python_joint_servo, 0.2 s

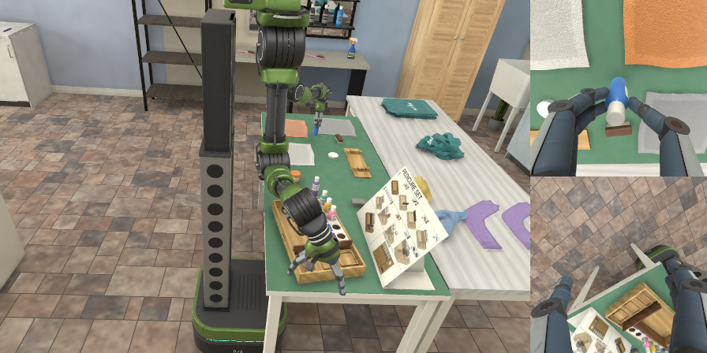R joints 80 0 111 31 -85 132, 208 -619 1076, 0 0 -100, -88 47 0, 126, tips 0 -75 146, 12 74 147, -12 74 147. L joints 52 20 61 -27 -49 -135, 393 683 931, 0 0 -100, 10 100 0, 23, tips 0 20 145, 12 -21 146, -12 -20 147. Torso joints 845. Base. Camera 10 -1308 1866, 4 83 -56, 100 -1 7
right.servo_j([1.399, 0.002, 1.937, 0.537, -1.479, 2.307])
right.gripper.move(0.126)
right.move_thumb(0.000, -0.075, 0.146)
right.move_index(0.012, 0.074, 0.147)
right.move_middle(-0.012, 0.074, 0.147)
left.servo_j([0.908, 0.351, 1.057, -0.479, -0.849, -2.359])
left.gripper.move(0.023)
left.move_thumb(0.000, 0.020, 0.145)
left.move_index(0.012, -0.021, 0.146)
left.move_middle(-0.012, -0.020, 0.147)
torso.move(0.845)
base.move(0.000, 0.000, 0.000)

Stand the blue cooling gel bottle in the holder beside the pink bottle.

left.servo_j([0.806, 0.287, 1.192, -0.479, -0.945, -2.352])
left.gripper.move(0.009)
left.move_thumb(0.000, 0.008, 0.140)
left.move_index(0.012, -0.011, 0.143)
left.move_middle(-0.012, -0.011, 0.144)
